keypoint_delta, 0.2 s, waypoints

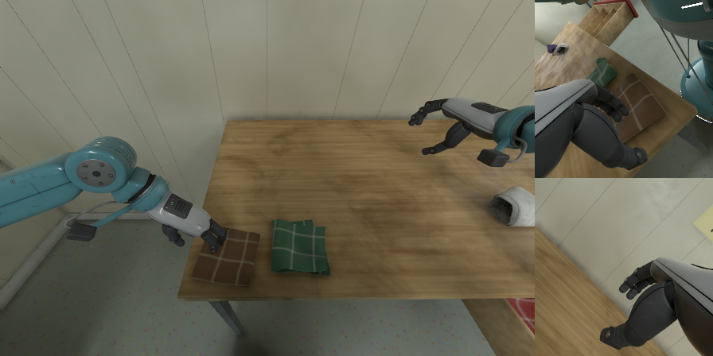R 359 244 385, -8 87 49, -15 -50 85, 59, tips 15 10 124, 21 84 125, 4 84 125. L -149 385 189, -8 100 1, -99 -9 10, 56, tips 15 -12 124, 21 -82 125, 4 -83 125. Base. Head 0 45. Camera 1226, 0 71 71, 100 0 0

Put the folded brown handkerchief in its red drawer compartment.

R500500500501502496499498504t500500500i500500500m500501500 L500507500t500500500i500500500m500500500
